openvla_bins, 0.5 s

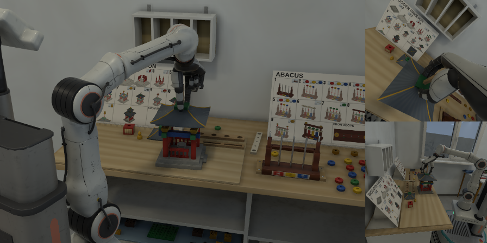R -2 -68 1480, 0 92 39, 15 -38 91, 44, tips 22 34 177, 33 99 178, 9 99 178, -15 61 79, -31 59 72. Base. Camera 751, 1 -92 -39

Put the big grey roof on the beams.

128 132 130 128 126 127 55 128 128 128 128 128 128 128 128 128 128 128 128 128 128 128 128 128 128
